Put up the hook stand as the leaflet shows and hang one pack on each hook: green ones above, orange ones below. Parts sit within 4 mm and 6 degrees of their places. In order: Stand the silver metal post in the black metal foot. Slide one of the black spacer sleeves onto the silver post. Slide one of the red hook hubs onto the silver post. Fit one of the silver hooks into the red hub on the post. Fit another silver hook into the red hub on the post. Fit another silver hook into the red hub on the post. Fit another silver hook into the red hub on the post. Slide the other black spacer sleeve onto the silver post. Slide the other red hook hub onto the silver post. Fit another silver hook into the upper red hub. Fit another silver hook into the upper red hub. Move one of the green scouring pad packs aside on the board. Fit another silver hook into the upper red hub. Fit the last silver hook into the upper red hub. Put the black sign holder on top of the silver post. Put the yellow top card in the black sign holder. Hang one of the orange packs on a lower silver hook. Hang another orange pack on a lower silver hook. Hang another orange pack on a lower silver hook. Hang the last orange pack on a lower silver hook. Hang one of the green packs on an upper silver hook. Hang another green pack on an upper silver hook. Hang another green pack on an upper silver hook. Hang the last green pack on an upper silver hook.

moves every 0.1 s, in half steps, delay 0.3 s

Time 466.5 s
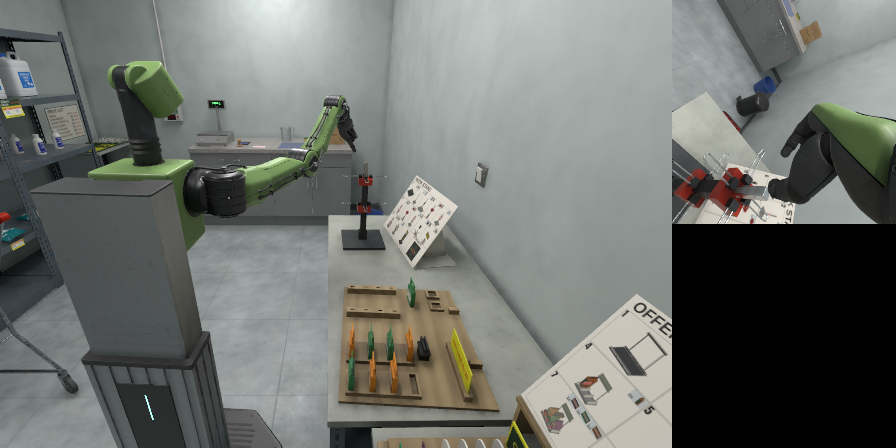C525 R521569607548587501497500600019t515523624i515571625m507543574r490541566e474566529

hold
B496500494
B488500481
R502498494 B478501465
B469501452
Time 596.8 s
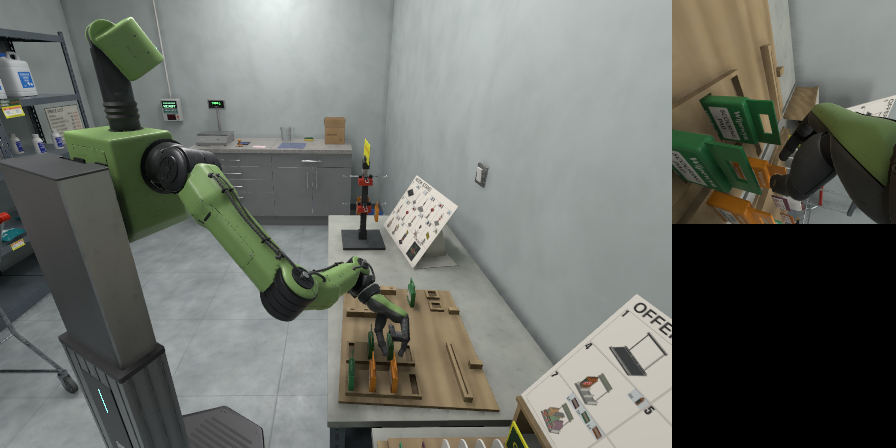C525 R539654411496564423600500495011t515528624i516565625m507543574r490540566e480596392

hold
R500500500
hold
Rt500503500i500496500
Rt500504500
Ri500495500
Rt500503500i500495500
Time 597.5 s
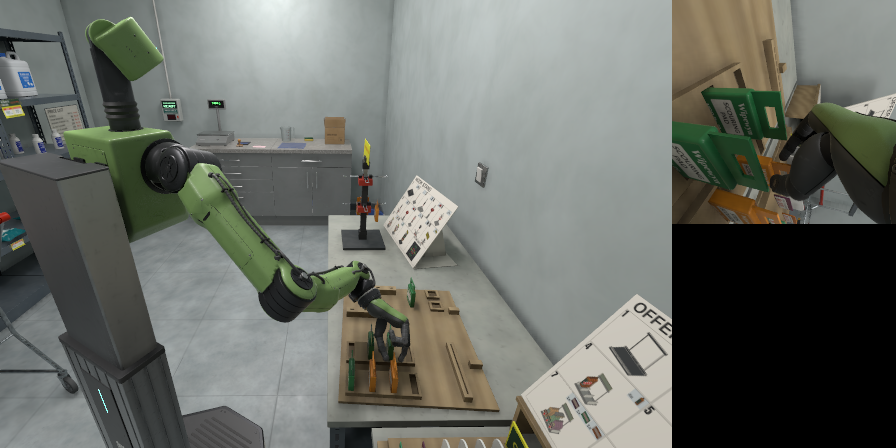C525 R539656409496564423600500495011t515528624i516565625m507543574r490540566e479596391

Rt500503500i500495500
Rt500503500i501495500
Rt500503500i501495500
Rt500503500i501495500
Rt500503501i501495500
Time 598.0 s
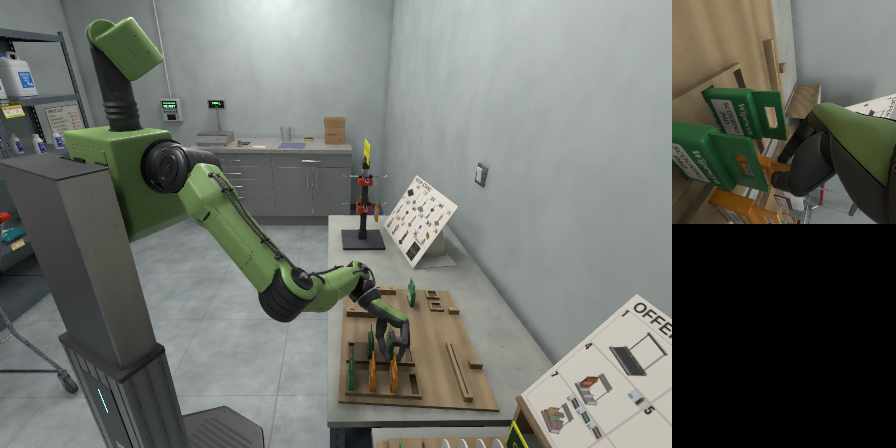C525 R539656409496564423600500495003t515533624i516558626m507543574r490540566e479596391

Rt500503500i500497499
Rt500504500
Rt500504499i500497499
Rt501509497i501494498m500500497r500500498
Rr500500497
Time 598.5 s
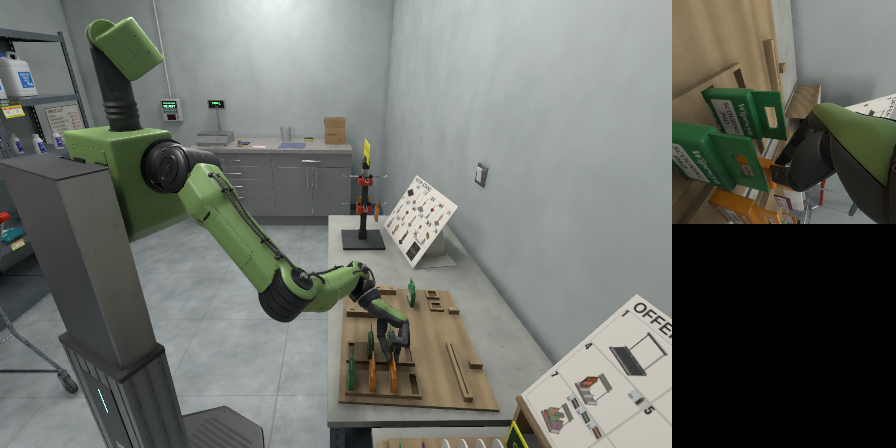C525 R539656409496564423600500495000t515536625i517551625m507543574r490540566e479596391

Rt501511497i502492497m500500497
R500498500i501492497m500500497r500500497
R500490500498500499500
R500478500495500496500t500511497m500500497r500500497
R499460502491500495500
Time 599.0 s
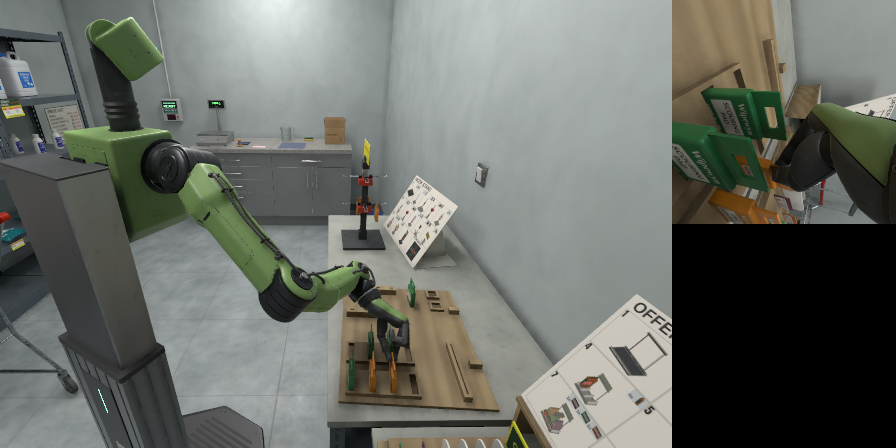C525 R540656409496564423600499495000t515537625i517550625m507543571r490540563e479596391

R499448502490500494500i501494498m500500497r500501497
R499454502491500495500
R497468500493502496500
R498482499t502511497m500501498r500501499
hold
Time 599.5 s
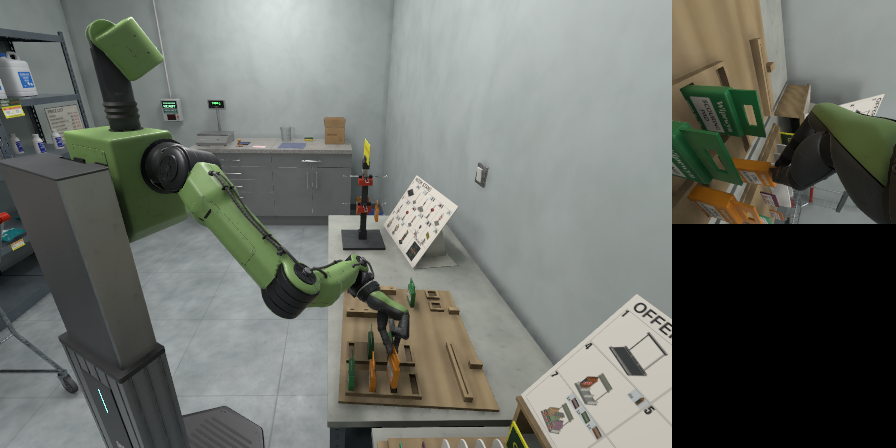C525 R540648409499560420600496495000t514536625i517549625m507543567r490540559e482592390

hold
hold
hold
R502486494492494501500
R505470488485490503500
R504458483476486504500
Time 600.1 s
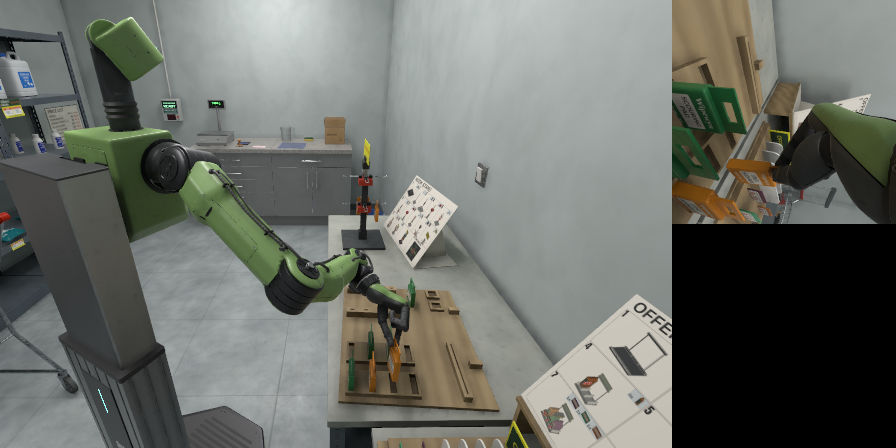C525 R539644409499557418600494495000t514537625i517549625m507544565r490542557e483590389

R505450481472482505500
R506448487469480506500
R504450493471480507500
R503452497471480507500
R500454500471482507500
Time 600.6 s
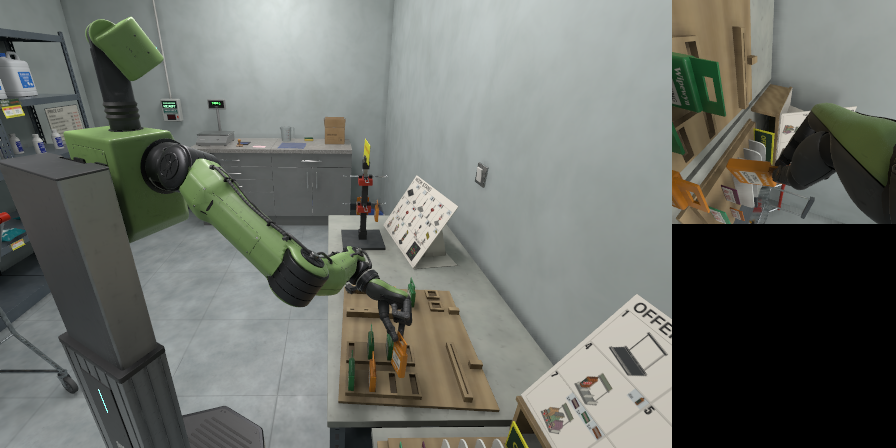C525 R541635406507544410600497506000t514537625i517549625m507544565r490542557e486582387

R499456504471482507500
R499458507470482508500
R497462510470482508500
R494464513470482508500
R493466515470482508500
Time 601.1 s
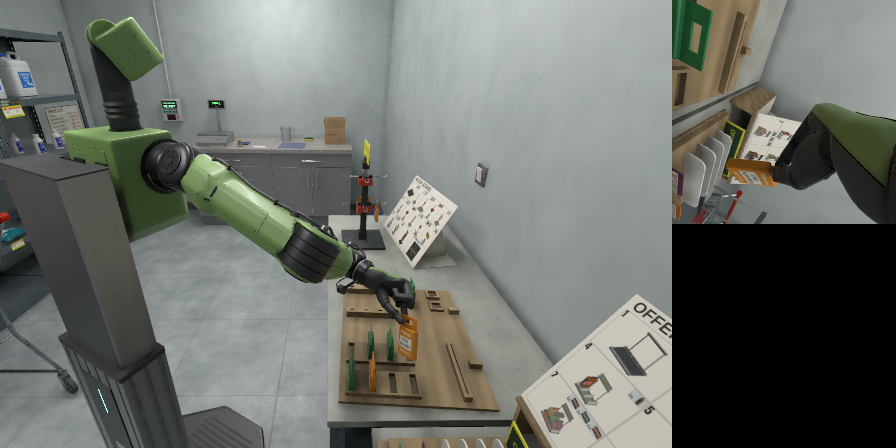C525 R542621405522519404597507524000t514537625i517550625m507544565r490542557e492569386

R493470518472482508500
R493478515478486508500
R497486510483490504500
R499492504
hold
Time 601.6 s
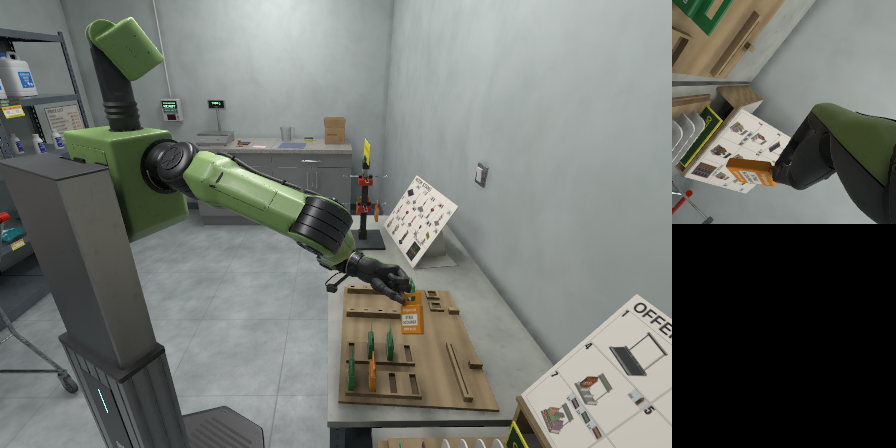C525 R542611409539495408590523537000t514537625i517549625m507544565r490542557e497558391

hold
hold
hold
hold
hold
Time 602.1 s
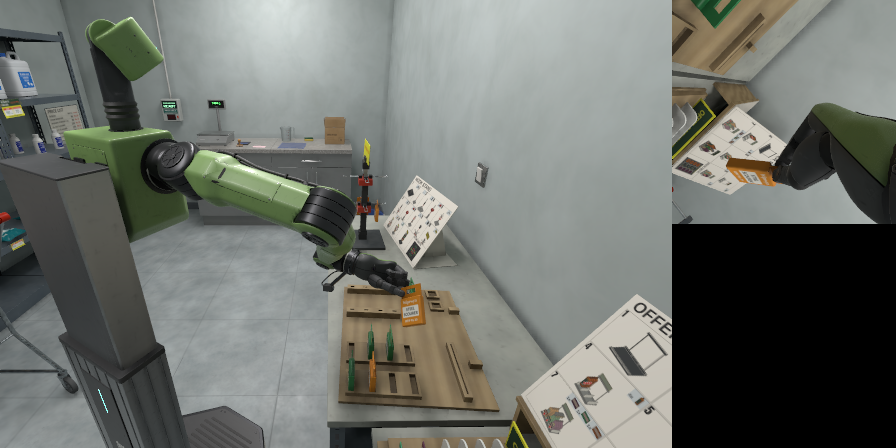C525 R541609411543489410588528539000t514537625i517549625m507544565r490542557e498556392

hold
R499500502 B502500503
B509500513
B518500529
R502500510499498502500 B527501544
B534502557
R502500510 B540502565
R499498504 B544503569
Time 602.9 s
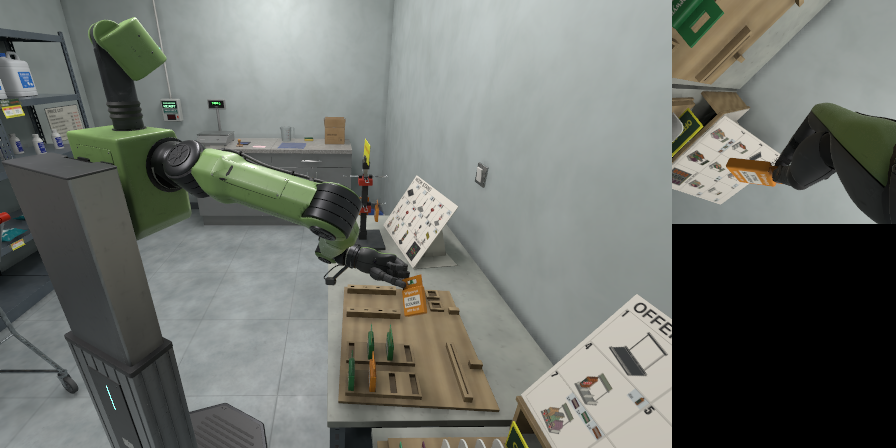C525 R546609429550489414584528546000t514537625i517549625m507544565r490542557e505556408

B545503572
B544503570
B541503564
B536502556
B529501545
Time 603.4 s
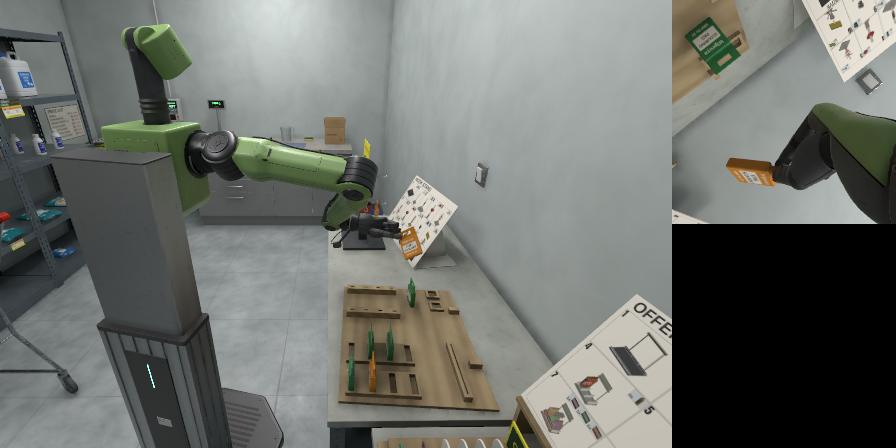C525 R551609488569489428571528564000t514537625i517549625m507544565r490542557e515556452

B520501532
B511501518
R501500493
R502500491
hold
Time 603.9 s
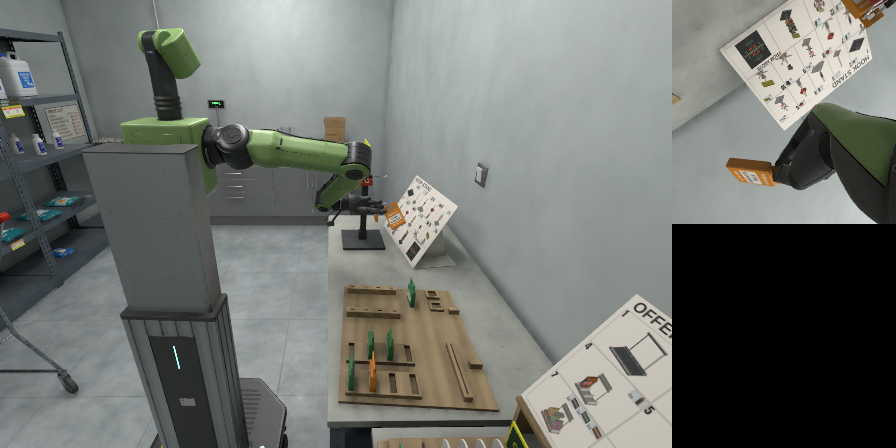C525 R546609533580489441559528576000t514537625i517549625m507544565r490542557e517556494

R498498499500500500500
hold
hold
hold
hold
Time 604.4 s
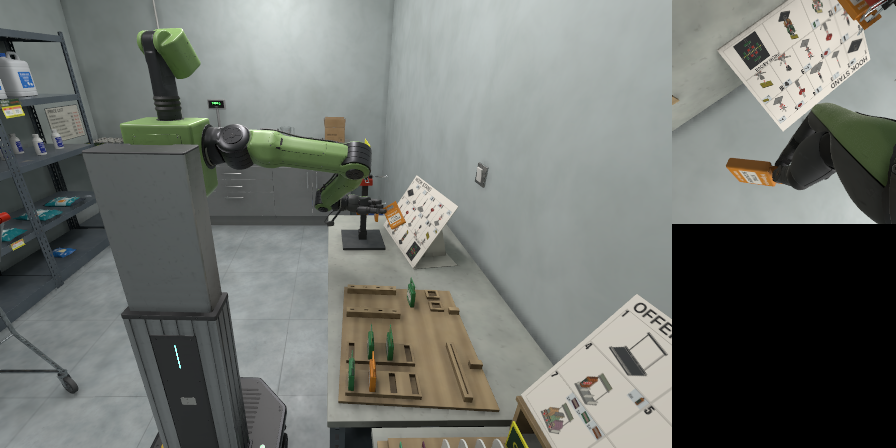C525 R546609532580489441559528576000t514537625i517549625m507544565r490542557e517556496

R500504500t503511497 B500500500
R499516502e500516500
R499534502e500534500
R500548500e500546500
R500554500e500546500
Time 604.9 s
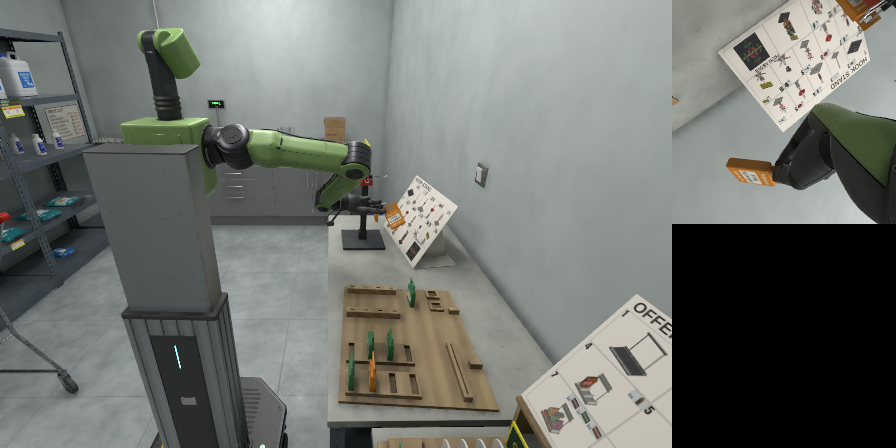C525 R546609532580490442559528576000t515537625i517550625m507544565r490542557e517556496

R499552502e500544500
R497548503e500544500
R497536503e500544500
R499520502e500530500
hold
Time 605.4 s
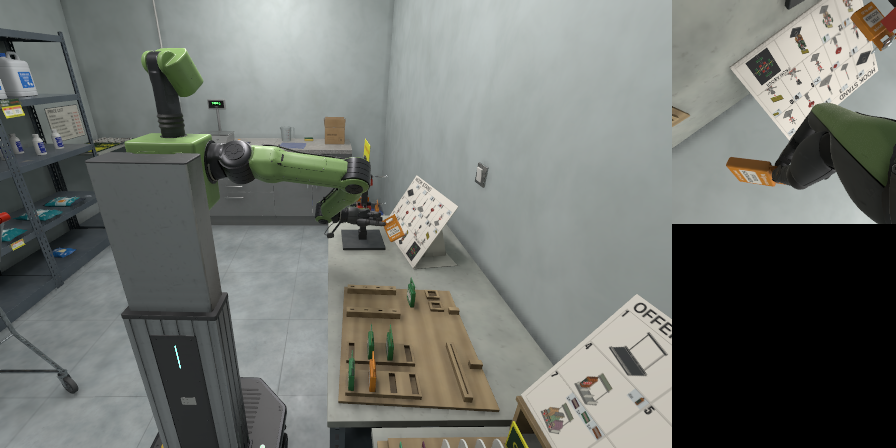C525 R546622532581490442558529576000t515537625i517550625m507544565r490542557e517567496

hold
hold
hold
R497504513507496504500
R494508529514492509500
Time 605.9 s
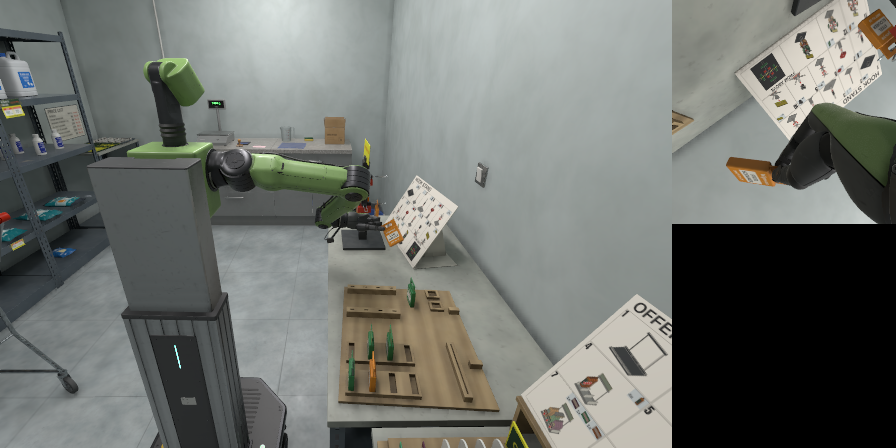C525 R546626533580489441559528576000t515537625i517550625m507544565r490542557e517573496

R491508542521488512500
R487512549524486515500
R485510555526484516500
R484510557526484516500
R482506558527484517500
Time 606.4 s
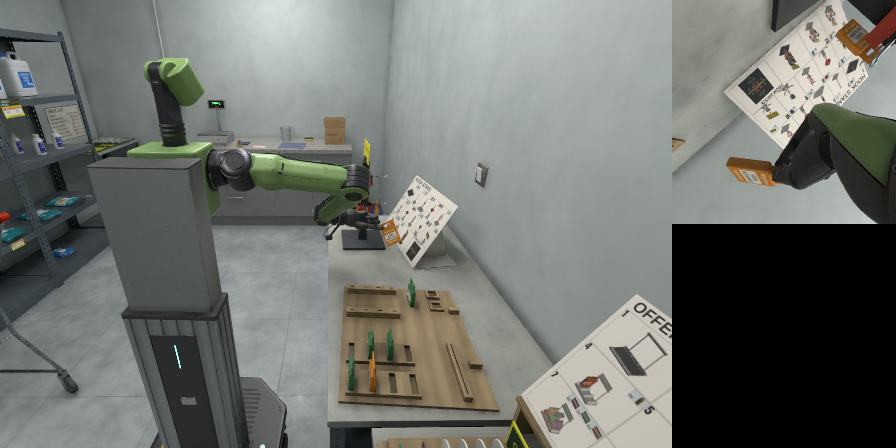C525 R545628539584502446552523582000t515537625i517550625m507544565r490542557e517573497

R481504557526486519500
R478502557524486518500
R477502556524484518500
R472498558526484519500
R468494560526484519500
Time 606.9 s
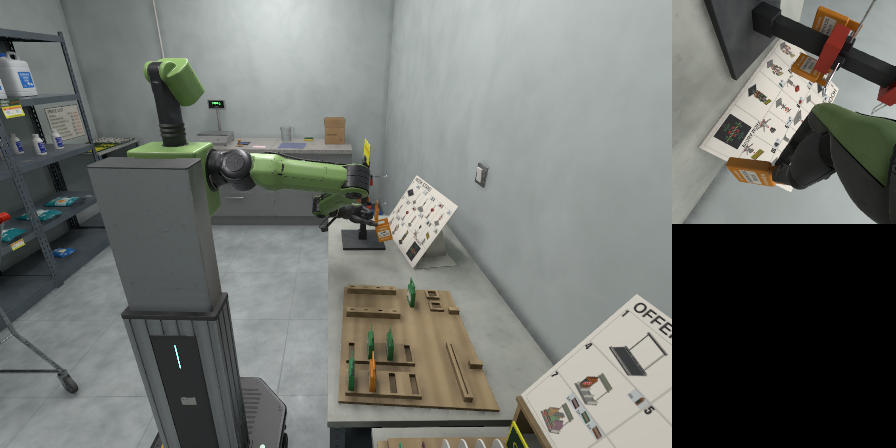C525 R541631555588527461538509592000t515537625i517550625m507544565r490542557e517572498

R467490558526484519500
R467488555524484518500
R472490542518488515500
R478492529512492510500
R488496514506496505500
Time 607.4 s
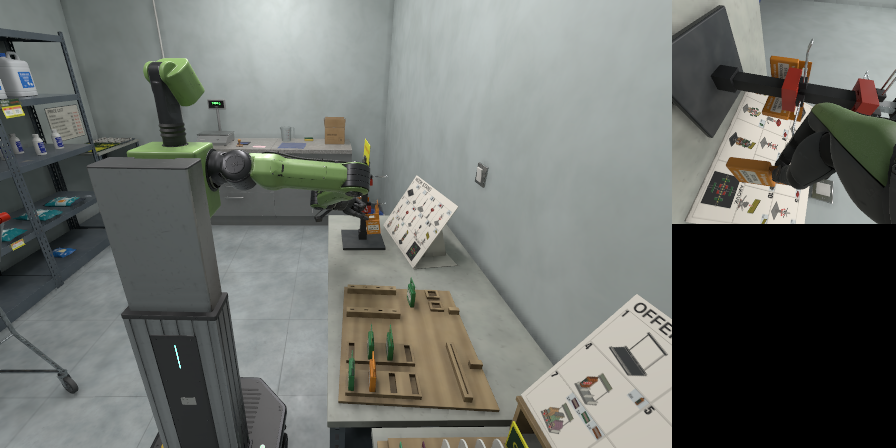C525 R533630571585549484524492597000t515537625i517550625m507544565r490542557e517571499

hold
R499500502
hold
hold
R499498510502496501500
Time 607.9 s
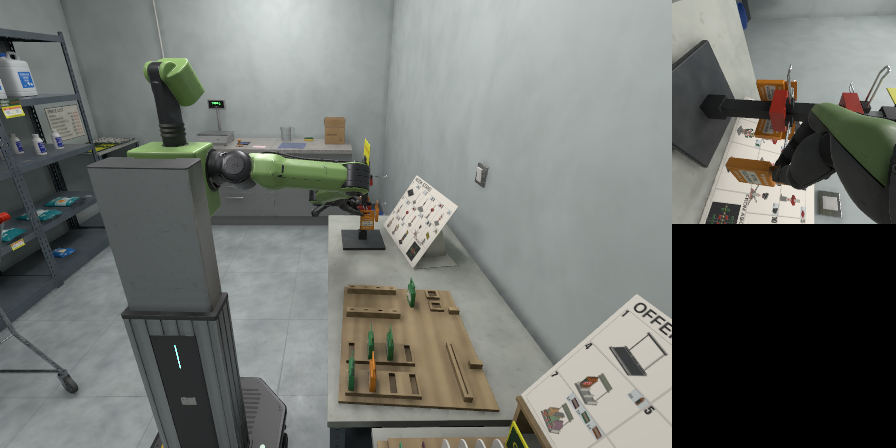C525 R529629576582556492519485597000t515537625i517550625m507544565r490542557e517571499

R499498520500494503500
R501498524499494504500
R499500523502494504500
R499500520500496503500
R500500518500498503500
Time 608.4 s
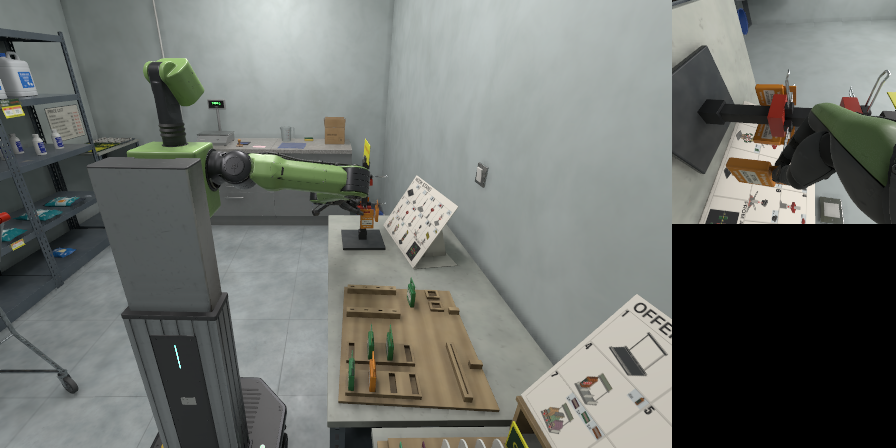C525 R529629579582557494517486598000t515537625i517550625m507544565r490542557e516573498

R500500518
R500498518499498502500
R499500520
R499500520
R499500523500500503500
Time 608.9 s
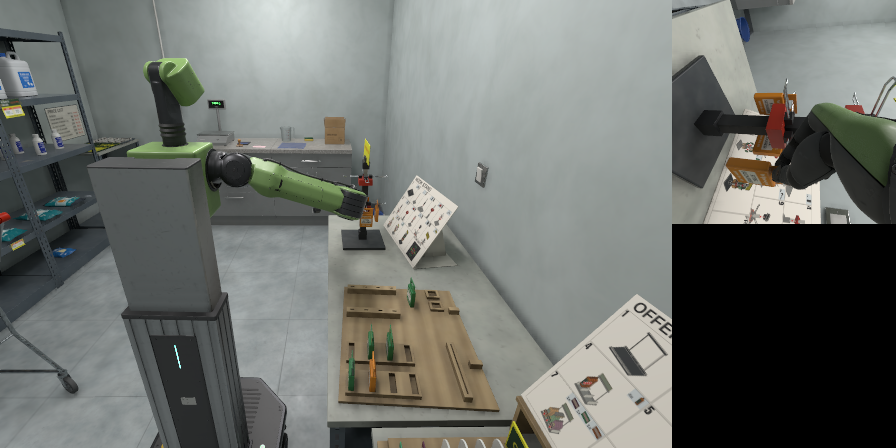C525 R529630585580560496515486598000t515537625i517550625m507544565r490542557e513589495

R499502523500498503500
R498502514
R499500504
hold
hold
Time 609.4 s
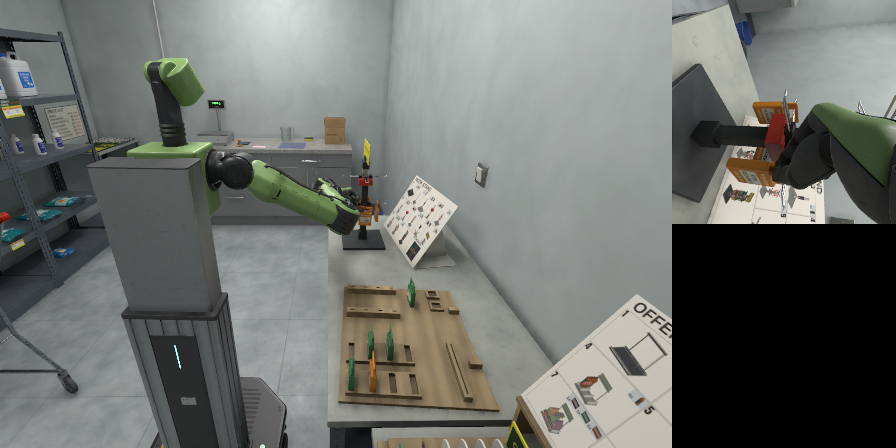C525 R529630590578562497514487598000t515537625i517550625m507544565r490542557e508602497

Rt501506498i501497499
Rt500499500i500501500
Rt500498500
Rt500498500i499503501
Rt501497500i499505502
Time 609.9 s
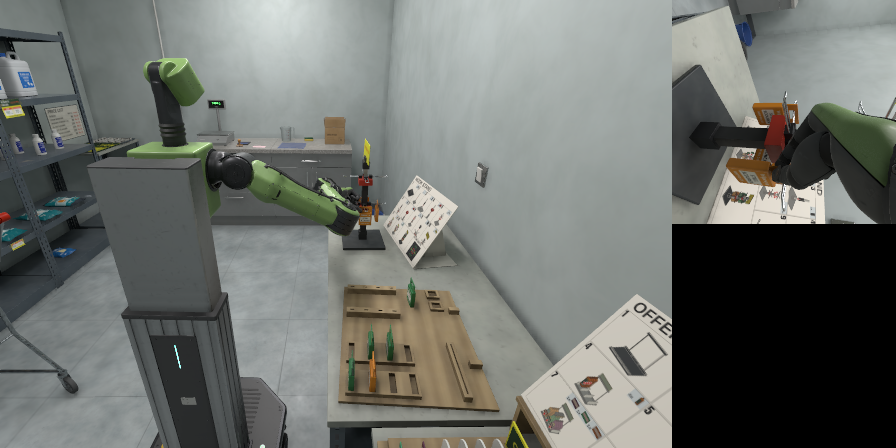C525 R529630591578562497514487598000t515537625i517550625m507544565r490542557e508603497

Rt501494499i498516502m500499502r500499502
Rt501493499i498517501m500499505r500499505
Rt500497499i498513500m500499507r500499506
Rt500501500i499506499m500500506r500499506
Ri500499499m500500504
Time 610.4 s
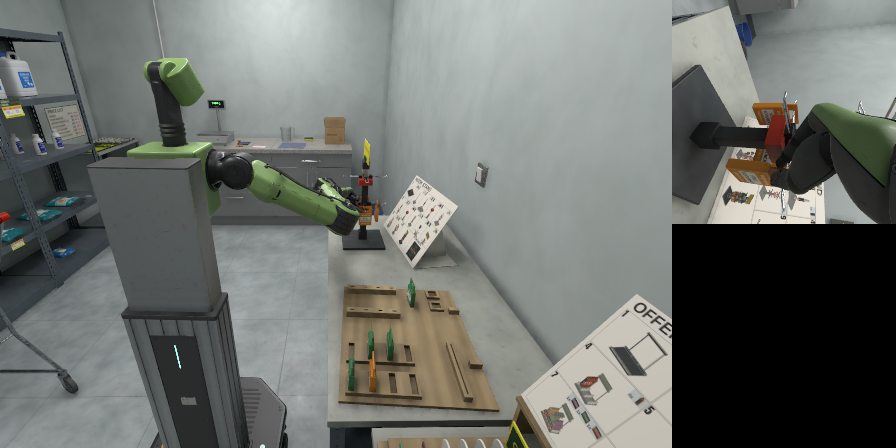C525 R529630591578562497514487598004t515531625i516556627m507544566r490541558e508602497

hold
Rm500500502r500500501
Ri500499499
hold
R494498500
R486496501499500502500
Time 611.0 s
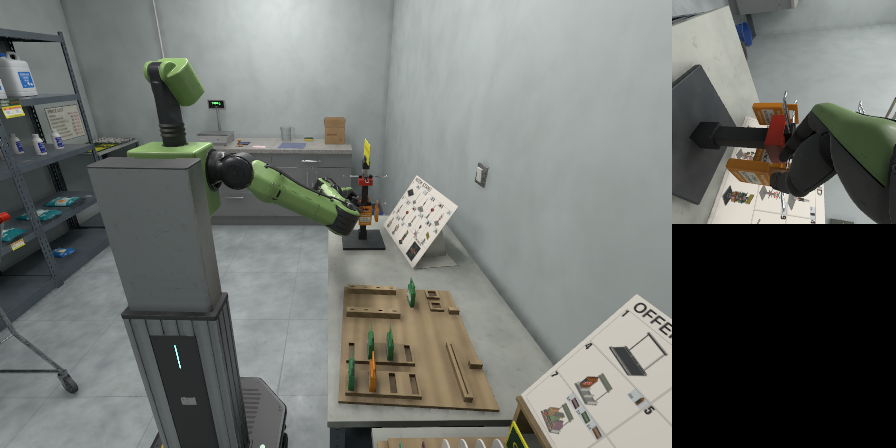C525 R529630591578562497514487598008t515530625i515563626m507543574r490540566e508602497

R475492502
R466488500499498502500
R457486501500498503500
R455486501499498504500
R459486502499498504500
R467488501
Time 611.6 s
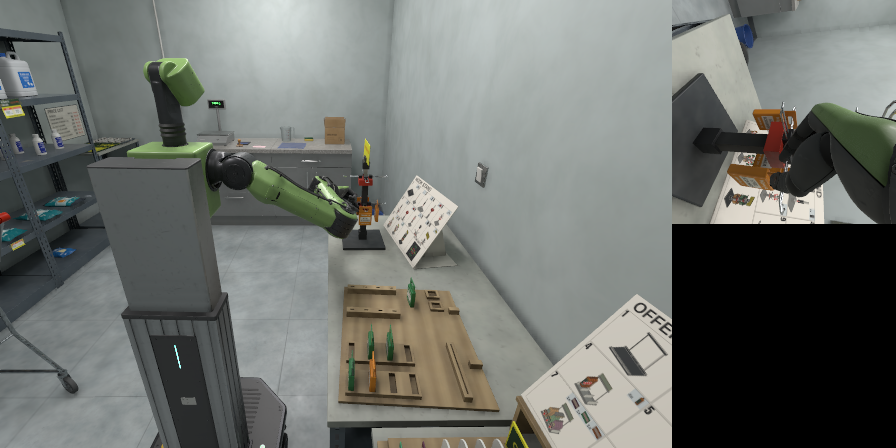C525 R523628591578563497513488598008t515530625i515563625m507543574r490540566e505607499

R480494499499498502500
R493498499
hold
hold
hold
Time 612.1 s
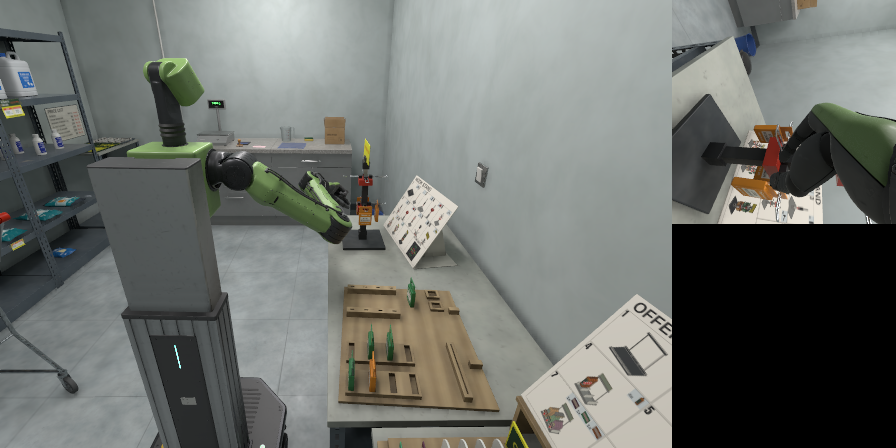C525 R515626591576565498512489599008t515530625i515563625m507543574r490540566e502612502

B499500497
B495500489
B489500478
B482501466
R501498493 B477501455
B472501447
